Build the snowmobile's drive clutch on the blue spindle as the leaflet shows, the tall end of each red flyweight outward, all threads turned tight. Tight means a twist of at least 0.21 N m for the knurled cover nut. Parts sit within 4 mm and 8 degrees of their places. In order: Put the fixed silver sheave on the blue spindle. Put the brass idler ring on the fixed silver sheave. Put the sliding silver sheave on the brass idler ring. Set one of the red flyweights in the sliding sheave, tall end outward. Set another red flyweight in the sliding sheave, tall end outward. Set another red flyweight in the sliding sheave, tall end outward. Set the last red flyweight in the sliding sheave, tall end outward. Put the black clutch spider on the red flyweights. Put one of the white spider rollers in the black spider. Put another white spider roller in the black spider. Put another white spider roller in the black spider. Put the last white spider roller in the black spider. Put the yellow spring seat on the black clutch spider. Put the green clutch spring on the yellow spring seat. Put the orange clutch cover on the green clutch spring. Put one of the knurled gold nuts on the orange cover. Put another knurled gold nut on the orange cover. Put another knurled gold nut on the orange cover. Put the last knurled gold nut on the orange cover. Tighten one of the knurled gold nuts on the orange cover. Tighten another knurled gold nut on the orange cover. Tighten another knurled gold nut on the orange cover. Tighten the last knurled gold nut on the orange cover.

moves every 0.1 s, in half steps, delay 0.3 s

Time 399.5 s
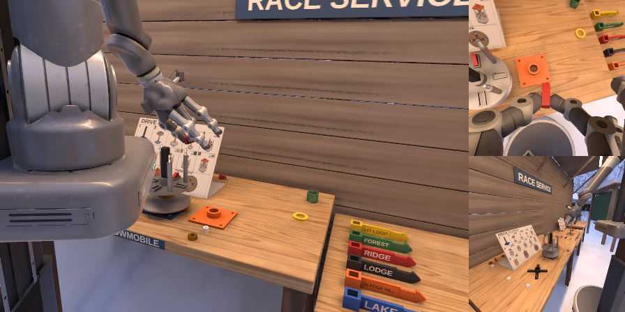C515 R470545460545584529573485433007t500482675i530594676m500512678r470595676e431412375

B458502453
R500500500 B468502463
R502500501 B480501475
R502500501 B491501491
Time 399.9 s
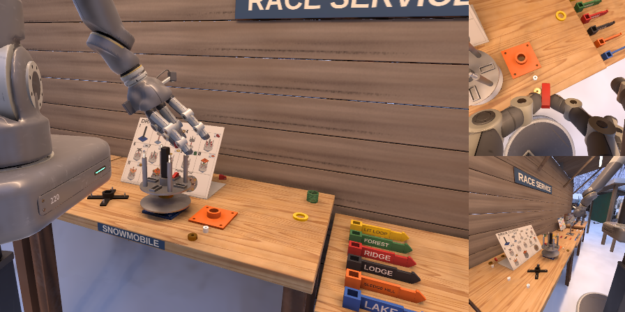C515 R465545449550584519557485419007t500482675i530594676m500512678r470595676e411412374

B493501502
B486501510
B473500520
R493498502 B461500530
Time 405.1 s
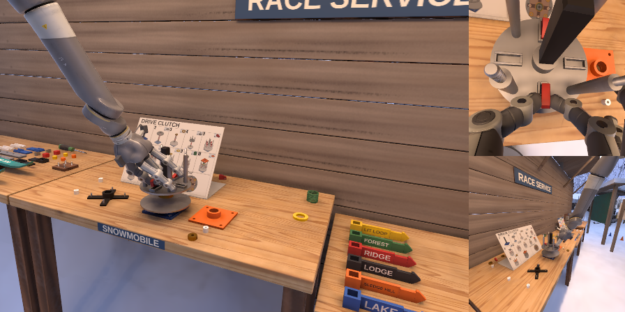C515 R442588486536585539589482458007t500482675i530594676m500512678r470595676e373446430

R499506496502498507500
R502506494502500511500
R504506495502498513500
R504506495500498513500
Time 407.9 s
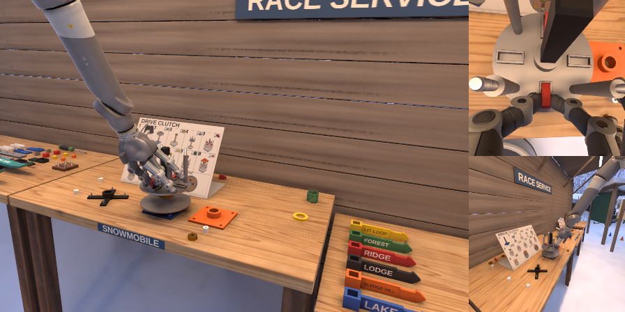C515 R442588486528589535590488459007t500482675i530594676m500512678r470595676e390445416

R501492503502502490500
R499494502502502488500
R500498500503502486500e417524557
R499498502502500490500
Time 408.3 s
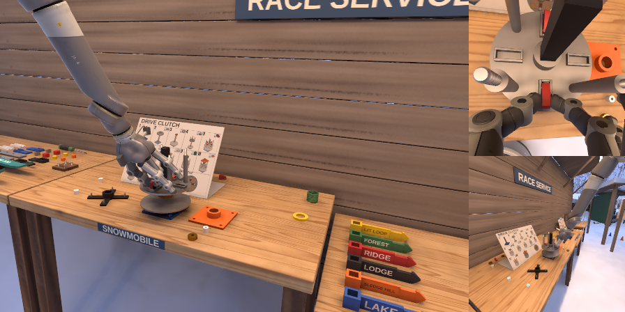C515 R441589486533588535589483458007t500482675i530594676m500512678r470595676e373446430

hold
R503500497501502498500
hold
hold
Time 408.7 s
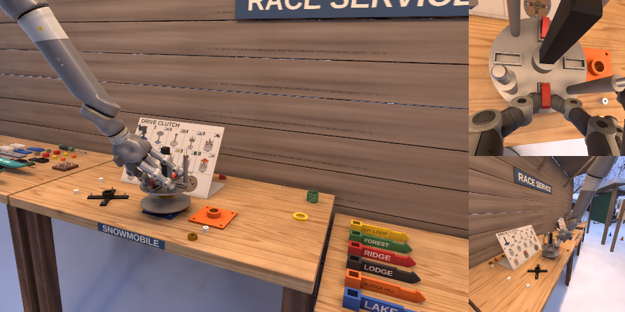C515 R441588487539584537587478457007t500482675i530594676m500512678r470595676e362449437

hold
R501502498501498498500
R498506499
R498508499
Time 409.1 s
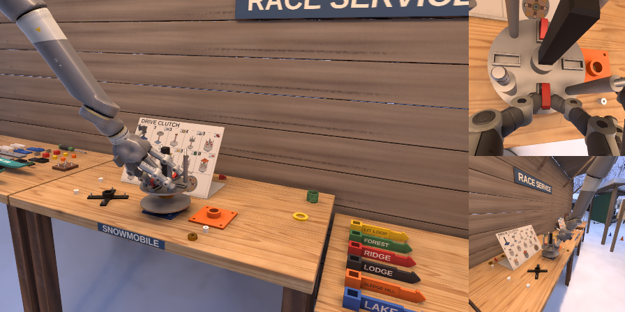C515 R441588486540584536587477456007t500482675i530594676m500512678r470595676e361449438

R497506501
R497506501
R498506499502500505500
R499506496503500510500
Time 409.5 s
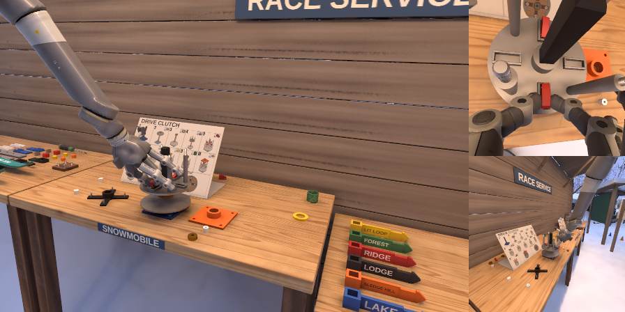C515 R441590486541584537587477457007t500482675i530594676m500512678r470595676e359451440

R505506493503498514500
R505506493503498516500
R502506494500498513500
R499506496497498508500
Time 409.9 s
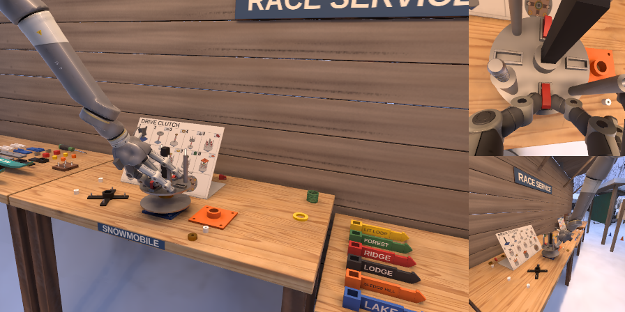C515 R441590486537585538588481457006t500483675i530594676m500512678r470595676e367449436

hold
R502506501497500503500
R499514497494500504500
R493528491493500508500e569508457
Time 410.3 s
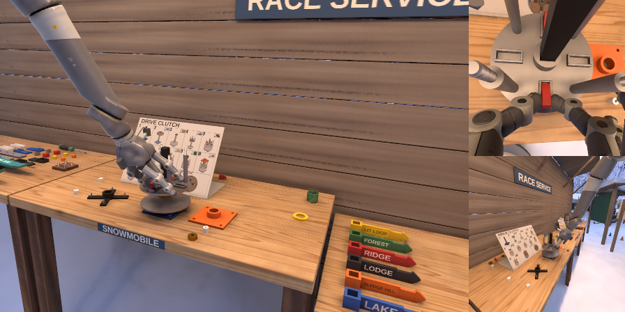C515 R441590486530587539590488458006t500483675i530594676m500512678r470595676e376447429

R491530490493500508500e591512437
R493518495e592516429
R504504501499500504500e586518423
R511498506e570522436
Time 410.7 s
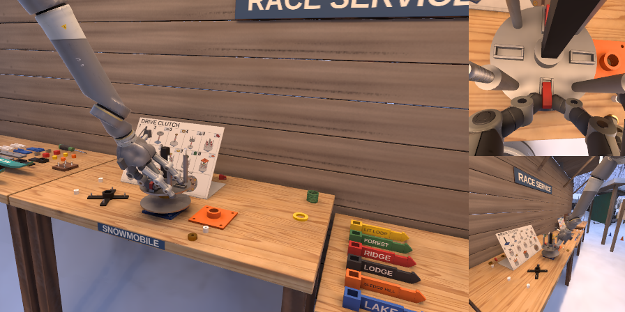C515 R441592485527589536590489458007t500483675i530594676m500513677r470595676e389447419

R510500508497500508500e549522460
R504502506495500507500e529516479
Re514508490
R500502500499500502500e505504498
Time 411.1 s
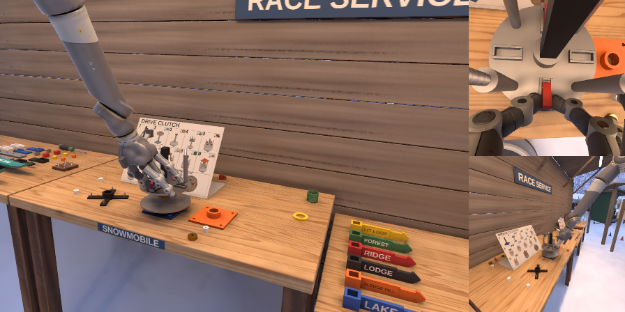C515 R442591486526590535590490458007t500483675i530594676m500513677r470595676e403450407

Re502502501
hold
hold
hold
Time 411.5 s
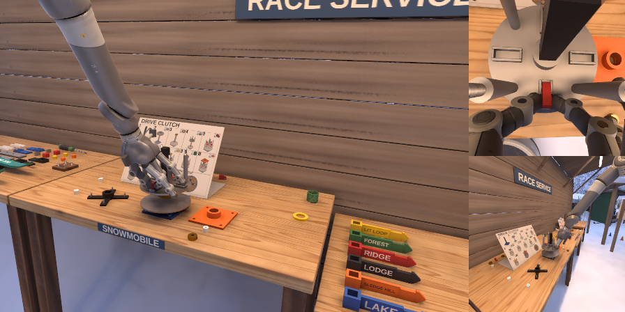C515 R442591486523592533590492458007t500483675i530594676m500513677r470595676e404451406

R501500498
hold
hold
hold
R502500501
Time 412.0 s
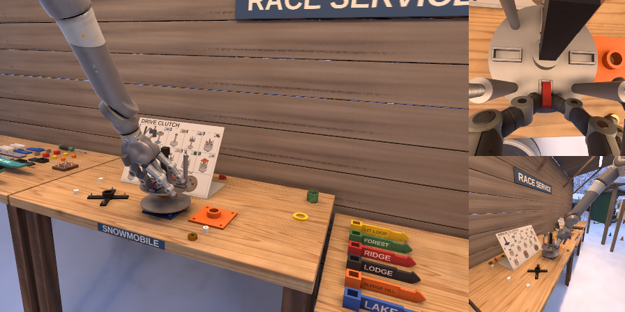C515 R442591486523592533591492458007t500483675i530594676m500513677r470595676e405451406

hold
hold
Rt500506498m500489496
Rt500502499m500496499
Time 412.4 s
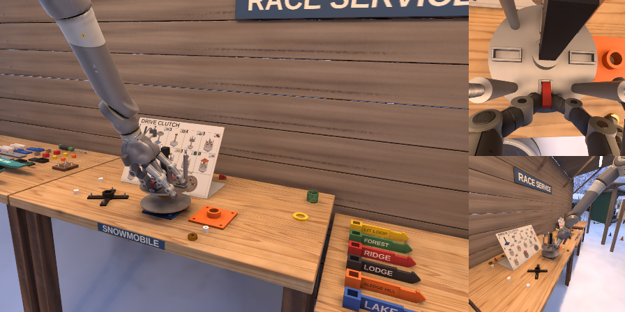C515 R442591486523592533590492458007t500482675i530594676m500512677r470595676e405451405

Rt500499500m500501500
Rt500498500m500502500
Rt500497500m500503500
hold
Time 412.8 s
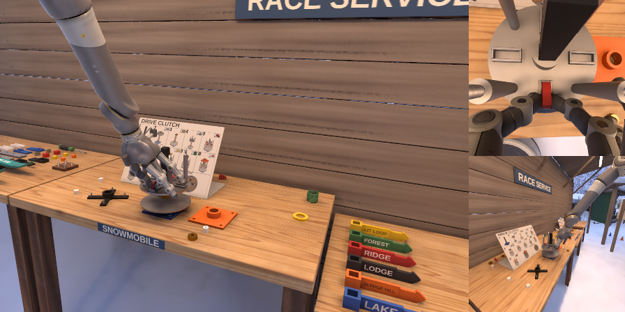C515 R442591486523592533590492458009t500481675i530594676m500514678r470595676e405451405

Rt500498500i500504498m500503500r500504498
Rt500498500
Rt500499500
Rt500501500i500509496r500509496
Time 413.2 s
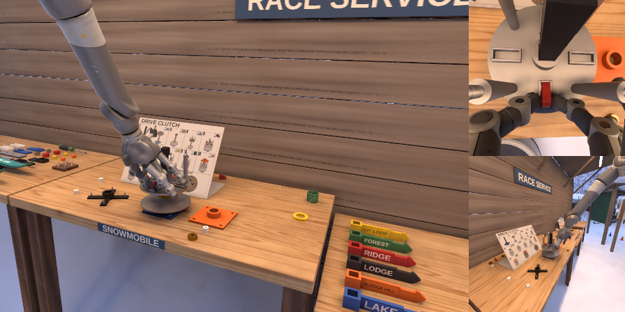C515 R442591486523592533590492458014t500479675i530595676m500517678r470595675e405451405

Rt500501500i500514493m500501500r500517491
Ri500516491r500519489
Ri500515490m500501500r500515489
Rt500503501i500514489m500496500r500511491
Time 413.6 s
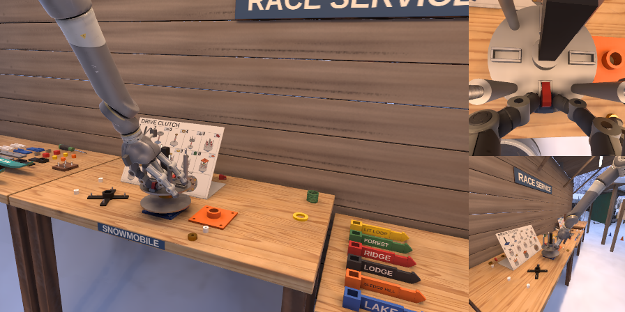C515 R442591486523592533590492458016t500479675i530605671m500518678r470607670e405451406

R501494503t500504501m500495500
R502490505t500504500m500495500
Rt500499500m500495500
Rt500502499m500498499
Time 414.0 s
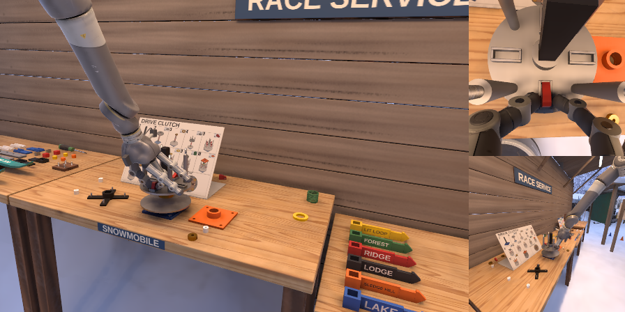C515 R442591487523592533590492458012t500481676i530622659m500516678r470623658e405451405

Rt500506498i500498502m500493497r500498502
R500498500t500510497i500493506m500489495r500494505
R500498500t500511496i500493506m500486494r500493506
Ri500492506r500492506
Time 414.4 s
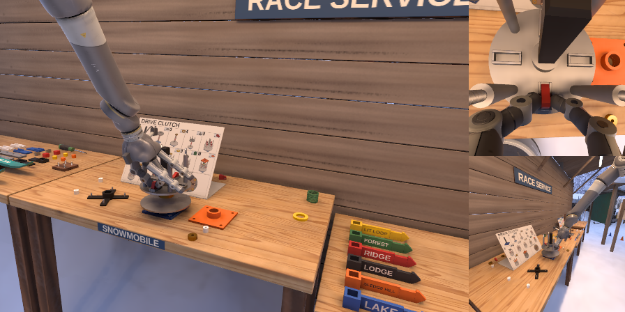C515 R443590487523592533590492458009t500482676i530624657m500514678r470624658e405451405

R500500500i500492506r500492506
R500502500i500492506m500486494r500492506
R499504497i500492505r500492505
R497504497i500492505r500492505
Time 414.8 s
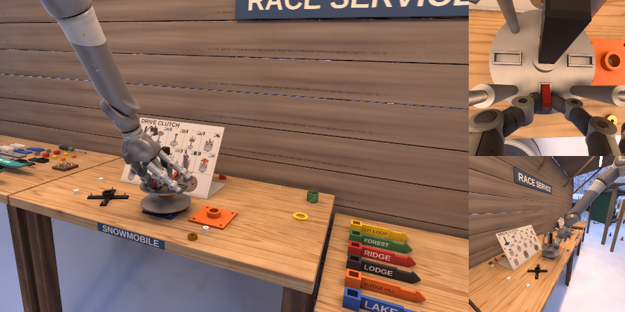C515 R443590487523592533590492458007t500483676i530615665m500513678r470615665e405451405

R497506497i500492505r500493504
R499506497i500492505r500492504
R499506496
Rr500494503
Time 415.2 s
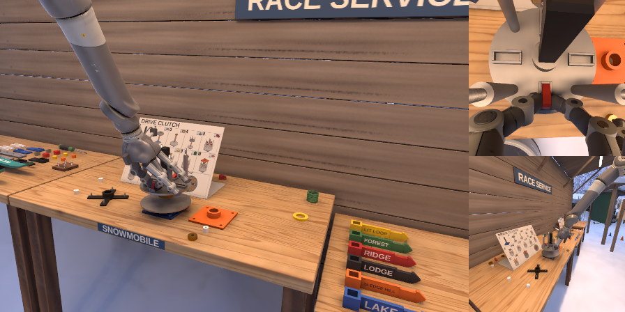C515 R442591487523591533590492458006t500483675i530605672m500513678r470605671e405451406

Rr500494503
hold
R499504497500500500500
R499502497501500498500
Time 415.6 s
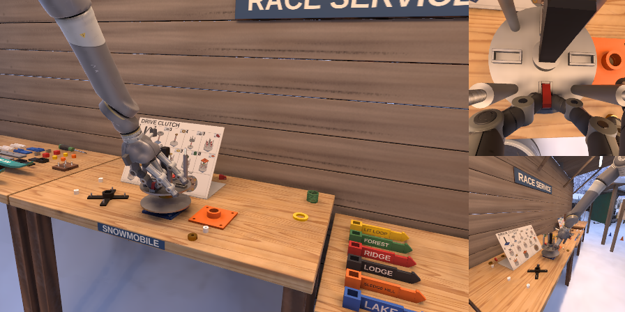C515 R442591487523591533591492458006t500483675i530599675m500513678r470596676e404451406

R498504499503502497500
R495514496506502496500e446486555
R496516494e426488575
R497506497503500497500e417490576
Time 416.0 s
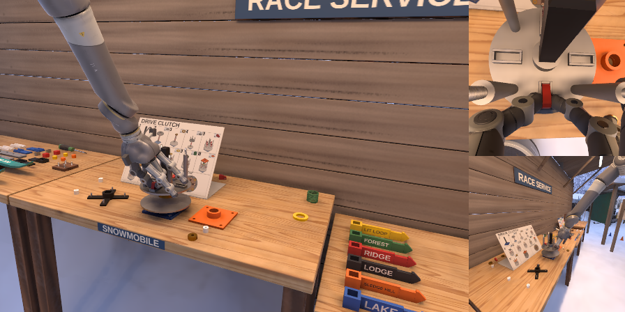C515 R442591487525591534590491458006t500484675i530599675m500513678r470595676e402449408

R501496498508500496500e407492579
R499494497509500499500e419500564
R500494500510500497500
R503496499508500495500
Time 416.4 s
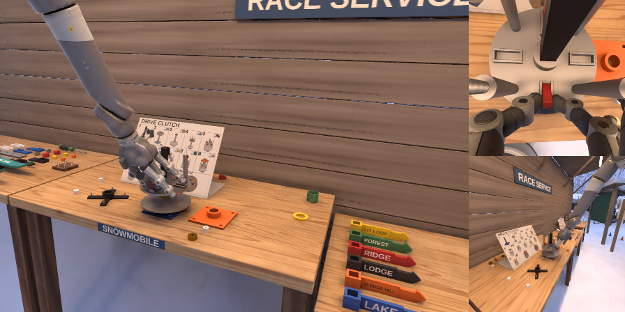C515 R442591486527588539590491457006t500484675i530599675m500514678r470595677e385447423

R503498499507500494500
hold
hold
hold
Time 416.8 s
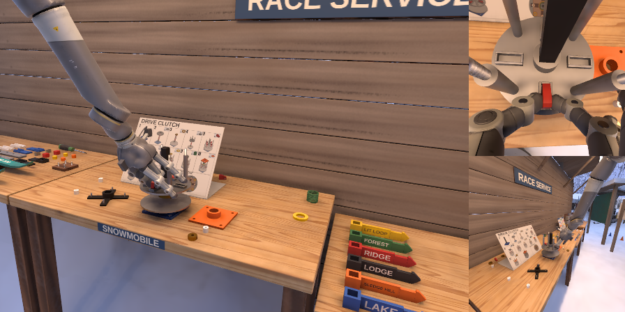C515 R442591486529585544590492457006t500484675i530599675m500514678r470595677e376448430

hold
R500498500503502499500
hold
R498500499503500499500
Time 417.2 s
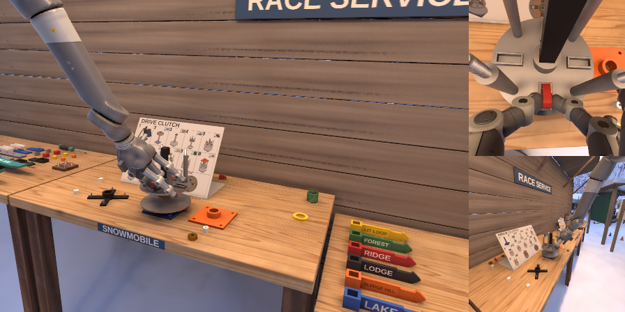C515 R442591486529585545590491457006t500484675i530599675m500514678r470595677e375448431

hold
R499502497503500499500
R501502498505500498500
R500502500
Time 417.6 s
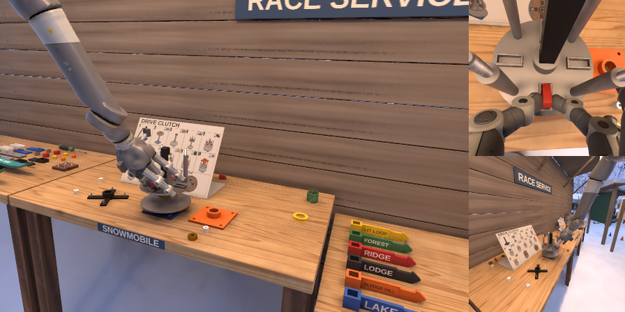C515 R442591486530583546590492456006t500484675i530599675m500514678r470595677e374449432

hold
hold
hold
R498502499504500499500
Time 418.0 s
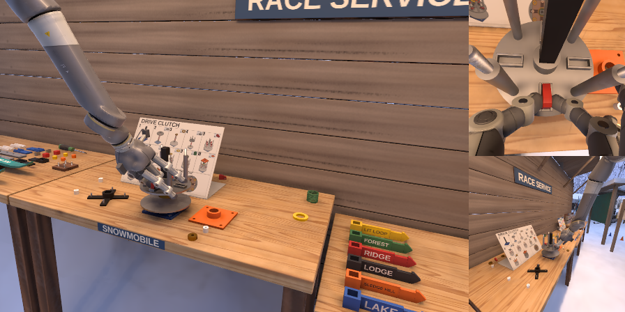C515 R442591486531582548589492456006t500484675i530599675m500514678r470595677e373450433

R499504497507500498500
R501502498505500498500
hold
hold
R501502498t500506498m500488496
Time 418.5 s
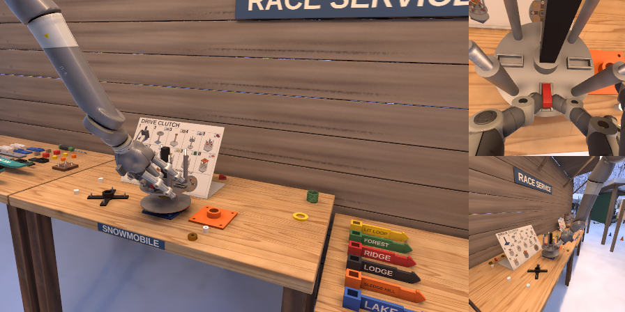C515 R442591486532580550589492456006t500484675i530599675m500514678r470595677e372451434

Rt500502500m500496499
Rt500499500m500501500
R500500500t500498500m500502500
Rt500497499m500503499
Rt500496500m500504500
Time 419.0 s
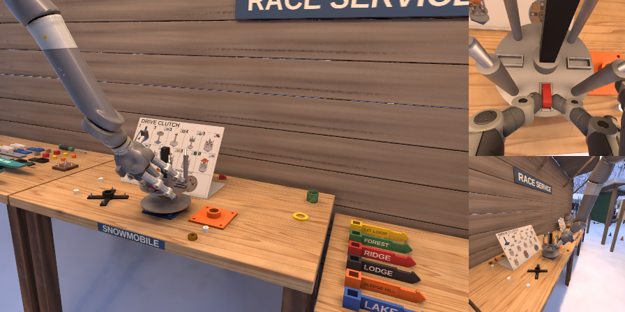C515 R442592486532580551589492456009t500483676i530599675m500515678r470595677e372451435

Rt500493500i500512492m500506500r500515492
R500498500i500515491r500519489
R498488495t500497500i500516490r500519489
R495478490i500514490r500516489
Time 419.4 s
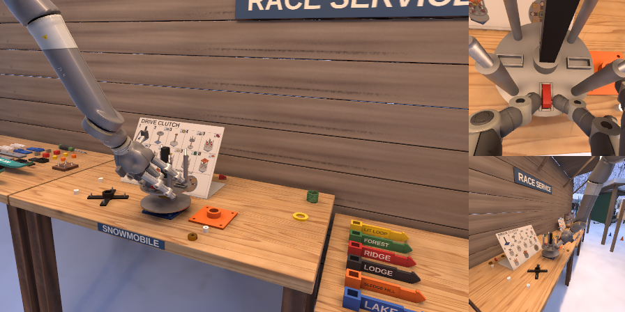C515 R442592486532580551589492456017t500479676i530602674m500519678r470598675e372451435

R496474488i500507494r500511491
R496476488i500505496r500507494
Ri500505496r500504496
R498496499
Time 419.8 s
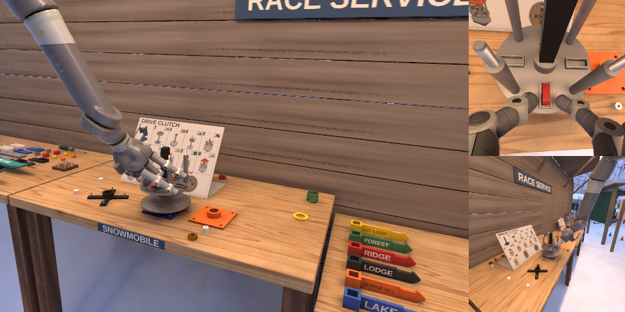C515 R441588484532580551589492456023t500476676i530619662m500522678r470620661e371447432

Ri500504496
hold
Rt500499501m500501500
Rt500490504i500496503m500510503r500496504
